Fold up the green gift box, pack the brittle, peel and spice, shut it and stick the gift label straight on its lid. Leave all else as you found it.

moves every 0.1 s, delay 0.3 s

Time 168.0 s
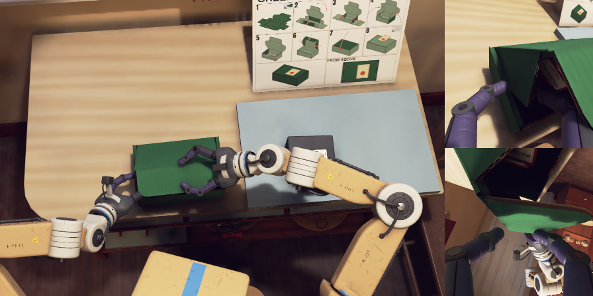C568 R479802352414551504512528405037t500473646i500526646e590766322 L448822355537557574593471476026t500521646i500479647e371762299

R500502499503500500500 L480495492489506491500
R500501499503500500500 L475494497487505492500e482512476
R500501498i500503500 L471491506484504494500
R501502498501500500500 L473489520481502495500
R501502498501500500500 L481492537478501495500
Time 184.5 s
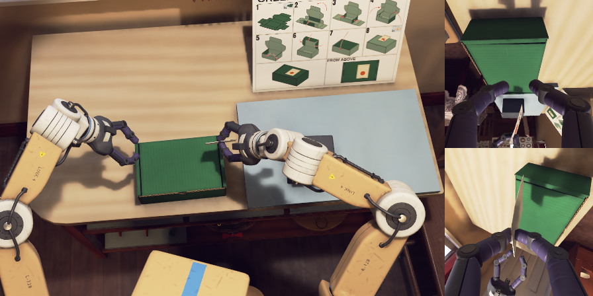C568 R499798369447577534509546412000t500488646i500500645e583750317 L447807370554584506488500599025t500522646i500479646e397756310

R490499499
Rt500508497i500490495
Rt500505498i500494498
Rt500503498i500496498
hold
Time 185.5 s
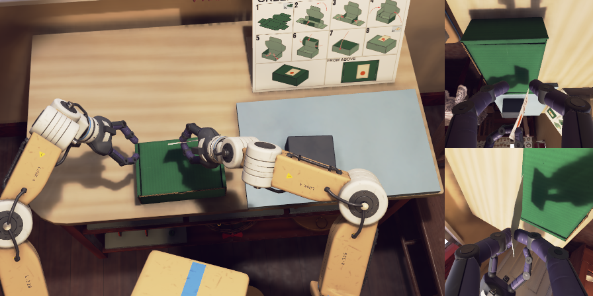C568 R479799369445575537510550414000t500487646i500500645e568748321 L447807370554584506488500599025t500522646i500479646e397756310

R500509498 L503501499t500495500i500505500
R500519497 L506502499
R500521499 L508503499t500495500i500505500
R500516499 L507503499t500497499i500505499
R501512496 L507503499t500491496i500513495
R501510494 L507503499t500497499i500504499
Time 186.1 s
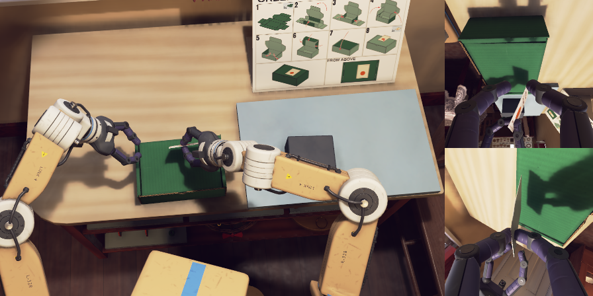C568 R479805369446575537510550414000t500487646i500500645e569750322 L449808371554584506488501599017t500517646i500483647e398757311

R501509493 L507503499t500494498i500508497
R501509493 L507502499t500504503i500494503
R500509493 L507502499t500504502
R500509493 L507503500
R501510493 L507503500
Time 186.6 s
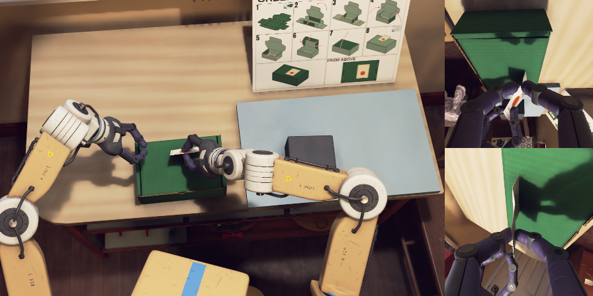C568 R479811367445575537510550414000t500487646i500500645e570753325 L452810371554584506488501599003t500511644i500492644e399758312

R501510493 L507503499
R501509493 L507503499501501500500
R500509493 L507502499
R500510493e500503502 L506502499
R501510493 L506503499
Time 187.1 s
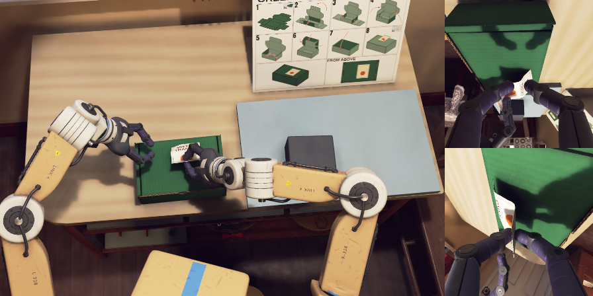C568 R480818364445575538510550414000t500487646i500500645e571756326 L456813372554584506488501599012t500515646i500486647e401759313

R501510494 L507503499
R500509494499500500500 L509504500
R500504497495500500500 L515507500
R500499500490500499500 L521511500
R500498501487500499500 L525513500
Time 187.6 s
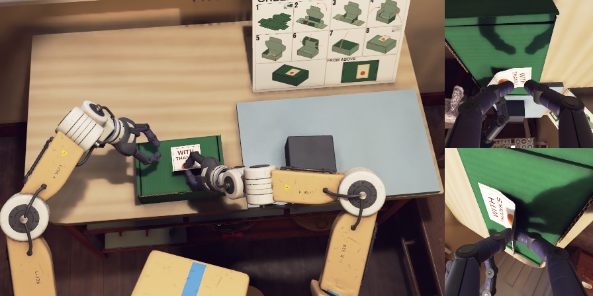C568 R480824361446575537510550414000t500487646i500500645e571758327 L460814373554584506489500599012t500515646i500486647e404761314

R500498501487500499500 L523514500
R500497501488500498500 L516514499
R499497502488500498500 L509514498
R499498502488500499500 L503511498
R499498501489500499500 L500508499
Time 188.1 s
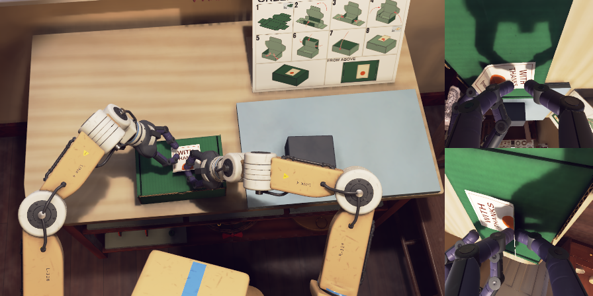C568 R480825361447582522510531406000t500487646i500500645e570759328 L472822374554584506489500599012t500515646i500486647e411765317

R500498500493500499500 L499504499
L499503498
Li500499500
hold
Rt500503499
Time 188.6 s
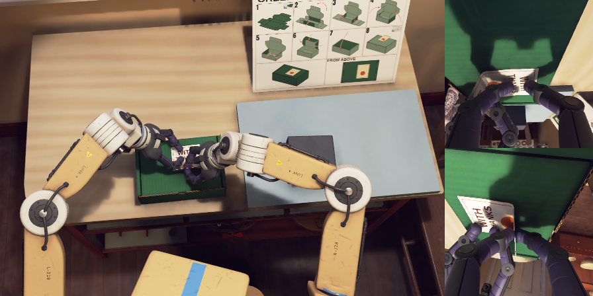C568 R480824362449586507511514402000t500487646i500501645e565760329 L473826374554584506489500599012t500514646i500486646e411768318

Rt500501500i500499500 Lt500501501
Rt500499500i500501500 L499503498499500500500t500502501
Rt500497500i500503500
Rt500495500i500505500
Rt500484500i500525501 Lt500503502
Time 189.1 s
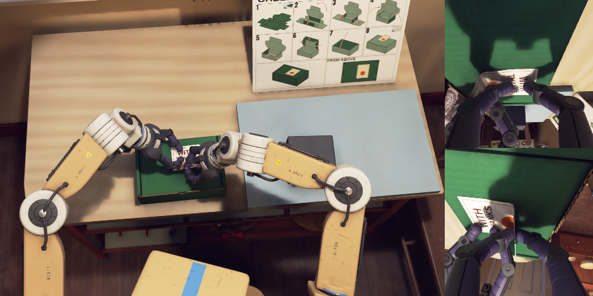C568 R480824362449586507511514402000t500487646i500501645e565760329 L473826374554584507489499599012t500514645i500485646e410768318

Ri500532500 Li500500501
Rt500492500i500532499
Ri500516500 Lt500504502
Ri500501501
Ri500494501
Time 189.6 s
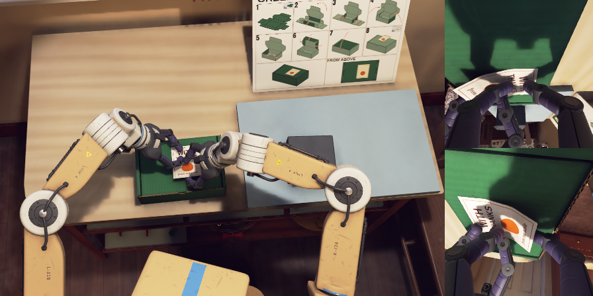C568 R480824362449586507511514402037t500472646i500525646e565760329 L473826374555584506489500599011t500513646i500486647e410768318

Ri500493501 Lt500505502
hold
Rt500499500
R499499499499500500500 Lt500506502
R500498498494500500500 Li500500499
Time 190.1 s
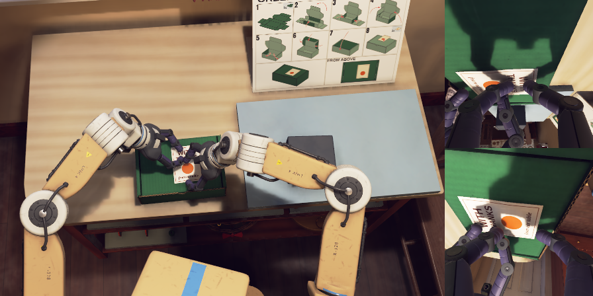C568 R480824362449586507511514402041t500472646i500529646e565760329 L473826374555584506489500599011t500514646i500486647e410768318

R500498497490500499500
R500498497488500498500
R500498496487499499500 L499503498t500506502
R500498496487500499500
R500498497488500499500 Lt500507502i500500501
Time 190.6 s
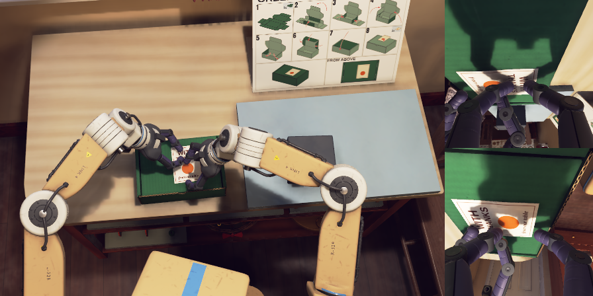C568 R480824361450587498511504401040t500471646i500528646e563760330 L473826374555584506489500599011t500514646i500486646e410768318

R500502497493500499500
R500506498
R501498497
R501489495
R501489489
